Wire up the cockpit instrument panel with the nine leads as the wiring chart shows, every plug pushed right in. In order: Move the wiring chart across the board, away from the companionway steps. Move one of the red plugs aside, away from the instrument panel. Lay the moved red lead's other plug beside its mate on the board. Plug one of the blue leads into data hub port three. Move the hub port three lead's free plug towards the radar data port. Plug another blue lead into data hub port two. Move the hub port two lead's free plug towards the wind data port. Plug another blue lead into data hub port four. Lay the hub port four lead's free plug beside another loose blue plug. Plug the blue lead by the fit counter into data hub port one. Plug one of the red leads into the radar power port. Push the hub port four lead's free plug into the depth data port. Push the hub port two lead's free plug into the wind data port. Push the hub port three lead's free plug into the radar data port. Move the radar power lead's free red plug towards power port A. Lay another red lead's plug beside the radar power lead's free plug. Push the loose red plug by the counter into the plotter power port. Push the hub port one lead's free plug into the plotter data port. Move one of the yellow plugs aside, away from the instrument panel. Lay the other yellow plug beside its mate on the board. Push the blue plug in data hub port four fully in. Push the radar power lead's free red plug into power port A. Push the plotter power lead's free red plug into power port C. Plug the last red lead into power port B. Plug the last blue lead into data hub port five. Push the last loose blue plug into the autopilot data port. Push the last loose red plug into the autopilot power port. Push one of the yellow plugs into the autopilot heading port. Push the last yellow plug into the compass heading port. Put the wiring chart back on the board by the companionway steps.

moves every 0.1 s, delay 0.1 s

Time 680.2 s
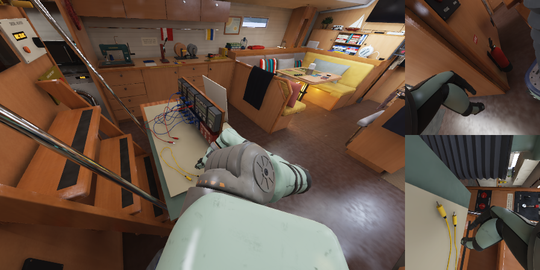C541 R500638355441575530454500411011t513523605i513556606m505537562e578594309 L446720157500600500589500454013t513478605i513443605m505463562e499614129 E428540

R481490514500530500500e493517481
R481490514501531500500
R481490514501531500500
R483490512501527501500
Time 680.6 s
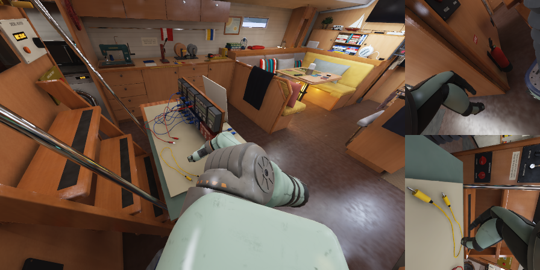C541 R492634362461575553420501441011t513523605i513556606m505537562e575601302 L446720157500600500589500453013t513479605i513443605m505463562e499614130 E428540

R486492510501521501500
R491495507500514500500
R495498503
hold
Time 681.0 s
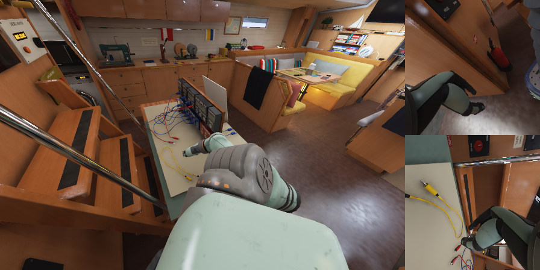C541 R488632366477575562406500465011t513523605i513556606m505537562e571607300 L446720157500600500589500454013t513479605i513443605m505463562e499614130 E428540

R499499500
hold
R498498502500502500500
R495497506500506500500
R490496511500512500500e483516501
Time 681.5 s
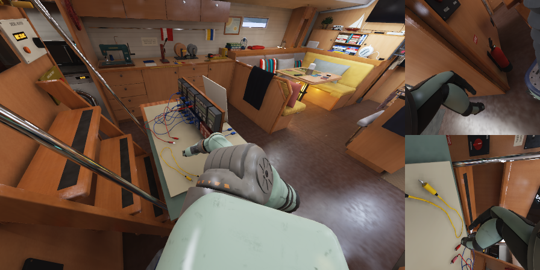C541 R488632366477575562406500466011t513523605i513556606m505537562e570607300 L446720157500600500589500454013t513478605i513443605m505463562e499614130 E428540

R485495517500518500500e470525502
R482493523501524500500e459529505
R480491526501528499500e449530507
R479490528500530500500e439528509
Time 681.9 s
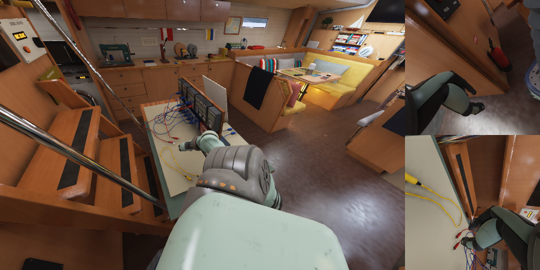C541 R483630374494575566400500491011t513523605i513556606m505537562e558616301 L446720157500600500589500454013t513479605i513443605m505463562e500614129 E428540

R480491528500531500500e434523510
R482493529501531499500e433517510
R483493529501530499500
R484494529501530499500
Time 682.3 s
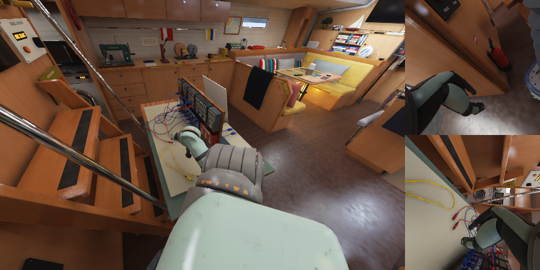C541 R476627387524575562407500536011t513523605i513556606m505537562e531626306 L446720157500600500589500453013t513478605i513443605m505463562e500614129 E428540

R486495530501530499500
R487495530500529499500
R488495528500528500500
R491495523501523500500
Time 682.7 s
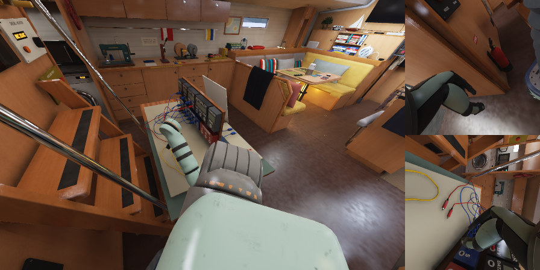C541 R471625399549575545432501573011t513523605i513556606m505537562e505625313 L446720157500600500589500454013t513479605i513443605m505463562e500614129 E428540

R493496516501516499500
R497497510501510499500
R499498504
hold
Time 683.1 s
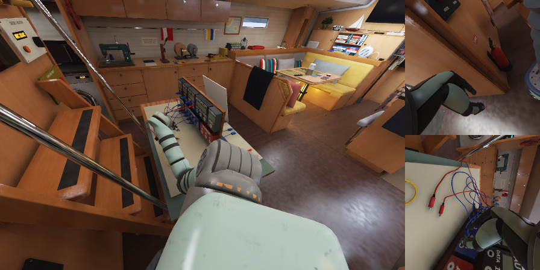C541 R469624407559574531453500588011t513523605i513556606m505537562e492620319 L447720157500600500589500453013t513479605i513443605m505463562e500614129 E428540

hold
hold
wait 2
R501499500
hold
